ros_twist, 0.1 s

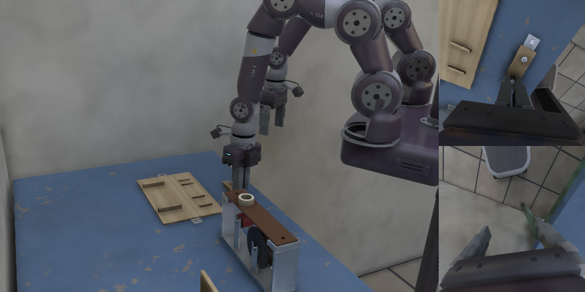R 413 -17 106, 0 0 -100, 0 100 0, 94. L 353 269 26, 1 0 -100, -28 -96 -1, 10. Base. Camera -167 1170 550, 51 -78 -37, -83 -56 3

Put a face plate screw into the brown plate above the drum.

right_twist: {linear: {x: 0.000, y: 0.000, z: 0.000}, angular: {x: 0.00, y: 0.00, z: 0.00}}
right_gripper: {position: 0.094}
left_twist: {linear: {x: -0.001, y: 0.000, z: 0.068}, angular: {x: 0.00, y: 0.00, z: 0.00}}
left_gripper: {position: 0.005}
cmd_vel: {linear: {x: 0.000, y: 0.000}, angular: {z: 0.00}}
